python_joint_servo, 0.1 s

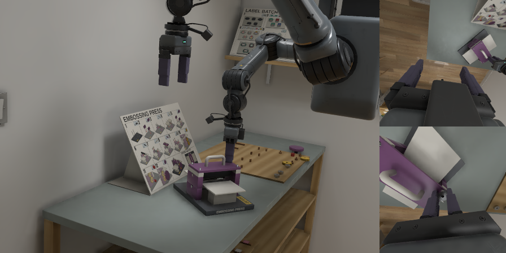R joints 92 17 -115 108 -67 -6 -18, 389 -63 988, 1 -1 -100, 29 -96 1, 22. L joints -23 139 33 114 -69 39 146, 431 315 1300, 0 0 -100, 0 -100 0, 94. Torso joints 630. Base. Camera -181 1391 1459, 44 -87 -23, -88 -47 8
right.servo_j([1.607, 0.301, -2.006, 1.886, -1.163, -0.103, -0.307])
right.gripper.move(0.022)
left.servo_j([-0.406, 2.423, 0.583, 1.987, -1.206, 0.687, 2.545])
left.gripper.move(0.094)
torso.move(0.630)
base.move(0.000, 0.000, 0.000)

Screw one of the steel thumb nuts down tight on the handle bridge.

right.servo_j([1.569, 0.322, -1.960, 1.884, -1.202, -0.129, 0.015])
right.gripper.move(0.000)
